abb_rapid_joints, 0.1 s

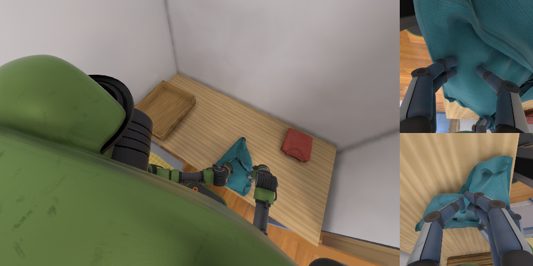R joints -15 -23 117 -11 -56 -150, 373 -141 83, 0 14 -99, -99 16 2, 0, tips 0 -9 146, 12 4 146, -12 5 147. L joints -54 -19 102 -35 -54 -103, 307 -31 21, 4 -24 -97, 100 8 2, 34, tips 0 26 146, 12 -25 146, -12 -25 147. Torso joints 738. Base. Camera 83 35 924, 38 25 -89, 55 -84 0
T_ROB_R: MoveAbsJ [-14.9,-23.3,117.0,-10.7,-55.5,-150.1], vmax, fine, tool0;
T_ROB_R: g_MoveTo 0.0;
T_ROB_R: Set_thumb [0.0,-8.9,145.7];
T_ROB_R: Set_index [11.5,4.4,146.5];
T_ROB_R: Set_middle [-11.5,4.9,147.5];
T_ROB_L: MoveAbsJ [-54.0,-18.7,102.0,-34.8,-54.0,-103.2], vmax, fine, tool0;
T_ROB_L: g_MoveTo 33.6;
T_ROB_L: Set_thumb [0.0,25.9,145.7];
T_ROB_L: Set_index [11.5,-24.7,146.3];
T_ROB_L: Set_middle [-11.5,-24.7,146.6];
Set_torso [738.1];
Set_base [0.0,0.0,0.0];

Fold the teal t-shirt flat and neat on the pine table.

T_ROB_R: MoveAbsJ [-13.7,-22.9,117.3,-9.9,-56.2,-151.3], vmax, fine, tool0;
T_ROB_R: Set_thumb [0.0,15.8,131.7];
T_ROB_R: Set_index [11.5,-11.8,137.7];
T_ROB_R: Set_middle [-11.5,-15.9,135.9];
T_ROB_L: MoveAbsJ [-54.1,-18.8,101.4,-35.6,-53.4,-102.4], vmax, fine, tool0;
T_ROB_L: g_MoveTo 34.8;
T_ROB_L: Set_thumb [0.0,26.5,145.0];
T_ROB_L: Set_index [11.5,-27.0,147.9];
T_ROB_L: Set_middle [-11.5,-24.6,146.7];
Set_base [0.1,0.0,0.0];
